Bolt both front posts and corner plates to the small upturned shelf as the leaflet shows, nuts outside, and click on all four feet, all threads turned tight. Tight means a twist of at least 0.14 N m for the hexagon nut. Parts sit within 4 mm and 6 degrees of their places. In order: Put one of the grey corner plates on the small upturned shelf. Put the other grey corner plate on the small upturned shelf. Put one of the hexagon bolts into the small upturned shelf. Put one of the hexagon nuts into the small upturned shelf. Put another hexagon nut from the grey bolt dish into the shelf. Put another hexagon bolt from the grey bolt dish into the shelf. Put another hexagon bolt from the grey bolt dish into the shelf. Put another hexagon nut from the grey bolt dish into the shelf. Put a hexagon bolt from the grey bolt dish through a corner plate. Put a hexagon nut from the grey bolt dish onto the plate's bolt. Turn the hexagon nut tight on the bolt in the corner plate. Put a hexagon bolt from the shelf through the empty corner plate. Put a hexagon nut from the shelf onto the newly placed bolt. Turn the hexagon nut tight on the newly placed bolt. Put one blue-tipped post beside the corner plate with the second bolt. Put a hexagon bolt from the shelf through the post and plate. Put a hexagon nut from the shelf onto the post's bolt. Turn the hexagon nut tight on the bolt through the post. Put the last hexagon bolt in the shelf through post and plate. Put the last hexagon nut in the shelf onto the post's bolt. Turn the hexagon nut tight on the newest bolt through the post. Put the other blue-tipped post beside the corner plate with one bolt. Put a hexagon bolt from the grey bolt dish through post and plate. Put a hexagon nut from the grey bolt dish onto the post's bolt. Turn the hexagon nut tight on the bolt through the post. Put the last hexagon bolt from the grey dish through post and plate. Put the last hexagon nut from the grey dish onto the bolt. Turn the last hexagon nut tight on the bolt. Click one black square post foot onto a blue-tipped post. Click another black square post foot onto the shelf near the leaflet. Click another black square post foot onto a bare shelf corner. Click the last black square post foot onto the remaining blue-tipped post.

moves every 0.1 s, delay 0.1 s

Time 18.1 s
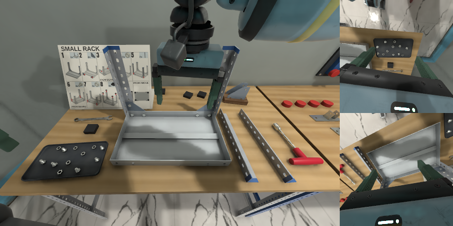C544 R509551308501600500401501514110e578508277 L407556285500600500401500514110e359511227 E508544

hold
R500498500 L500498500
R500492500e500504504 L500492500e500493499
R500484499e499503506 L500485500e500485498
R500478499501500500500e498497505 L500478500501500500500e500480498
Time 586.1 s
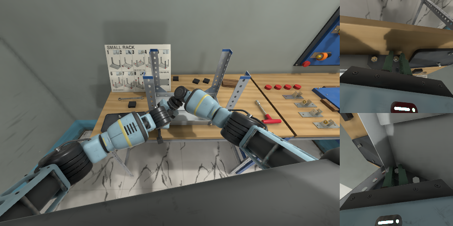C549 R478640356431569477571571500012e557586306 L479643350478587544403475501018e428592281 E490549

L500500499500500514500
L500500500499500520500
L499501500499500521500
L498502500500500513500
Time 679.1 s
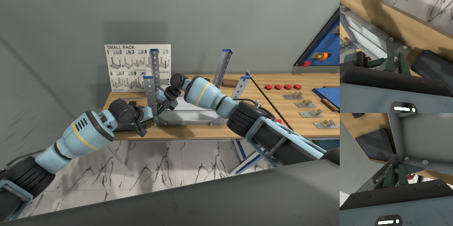C549 R479626356440577477579561500012e561579310 L480630350537582544409541501012e404592273 E490549

hold
hold
hold
L499500500500500513500
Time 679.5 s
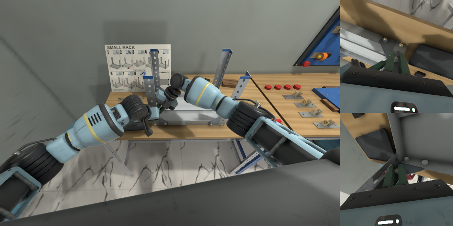C549 R479626356440577477579561500012e561579310 L480630350519588544402521501012e409588278 E490549

L498501500500500526500
L498501500500501534500
L498501500500501535500
L499500500500500523500
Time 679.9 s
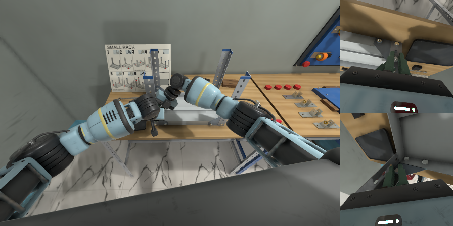C549 R478626356440577477579561500012e561579310 L479630350491589544401489500012e419583284 E490549

hold
L500500500500501501500
hold
hold
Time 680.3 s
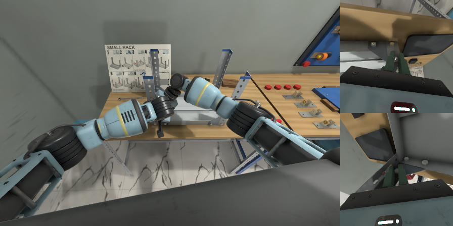C549 R479626356440577477579561500012e561579310 L479629350473585544405469500012e427580287 E490549

L502501499500500483510e477506493
L503501499500500465506
L503501500500501452500
L503499500500501447500
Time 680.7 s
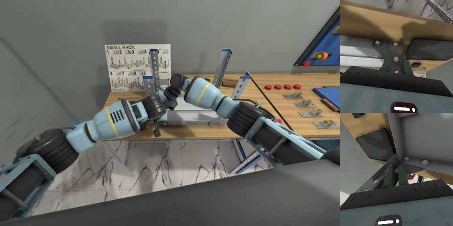C549 R478626356440577477579562500012e561579309 L479630349494590544400493500022e418583284 E490549

L503498500500500449500e459529457
L501497501500499456500
L499497501501499474500
L499499501501500490500
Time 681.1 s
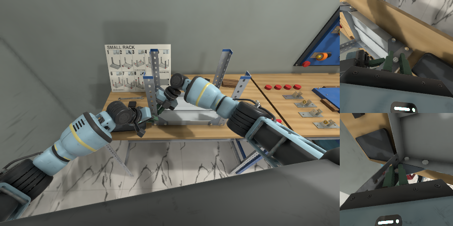C549 R478626356440577477579561500012e561579310 L481630349555572543420560501018e401595268 E490549

hold
L500501500
hold
hold
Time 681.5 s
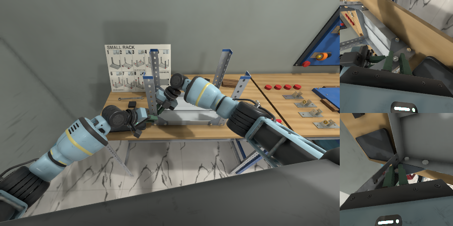C549 R478626356440577477579562500012e561579310 L481629350561566543426567501018e400597265 E490549

hold
L500500500500500502482
L500500500500500513500
L499501500500500525500
L499502500500500533500
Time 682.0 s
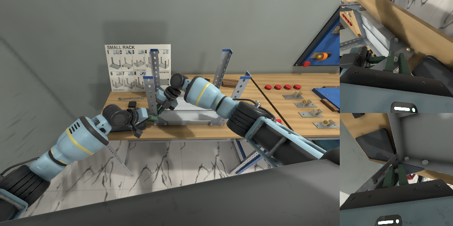C549 R479626356440577477579561500012e562579310 L481630349556571543421561501013e401596267 E490549

L498501500500500535500
L499500500500500523500
hold
L500499500500500501500
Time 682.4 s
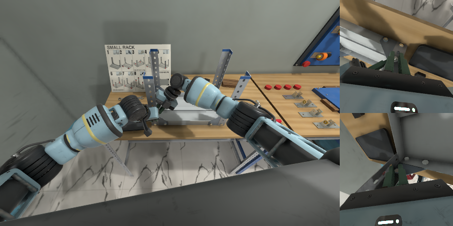C549 R478626356440577477579561500012e561579310 L480630350520588544402522501012e409588277 E490549

hold
hold
L500500500500500513500
L499500500500500526500e527482521
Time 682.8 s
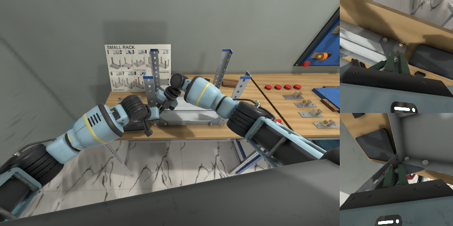C549 R478626356440577477579562500012e561579310 L480630350518588544402520501012e409588278 E490549

L498500500500500535500
L498500500500501535500
L499500500500501523500
L500500500500500509500
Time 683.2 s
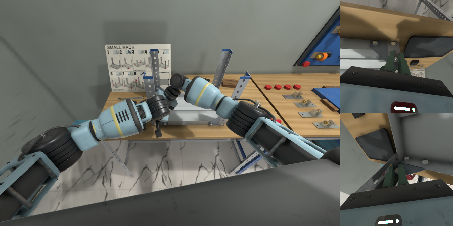C549 R478626356440577477579562500012e561579310 L478629350476586544404473500012e423581286 E490549

hold
hold
L502501500500500484510
L504501500500500466506e457515482
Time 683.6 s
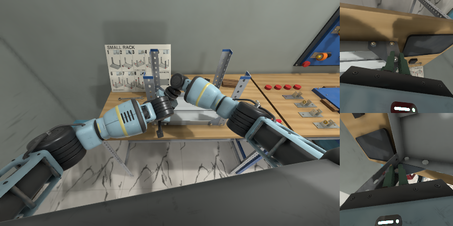C549 R478626356440577477579562500012e561579310 L479629350475586544404472500014e426580287 E490549

L502501500499500453500
L503500500500501447500
L503498500500500449500
L501496500501499457500
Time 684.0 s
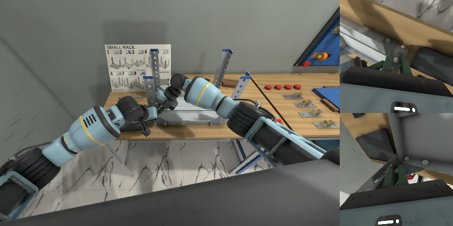C549 R479626356440577477579562500012e562579310 L481630349537583543408540501019e407590276 E490549

L500497501501499474500
L499500501
hold
L500501500500500500500
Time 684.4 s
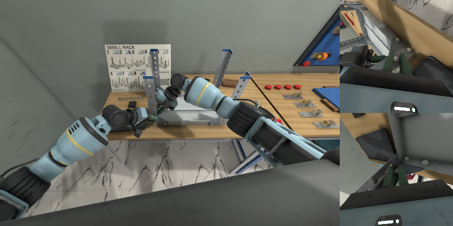C549 R478626356440577477579562500012e561579310 L481629350560567544426567501019e400597265 E490549

hold
hold
hold
L500500500500500502482
L499501499500501512500e502489511
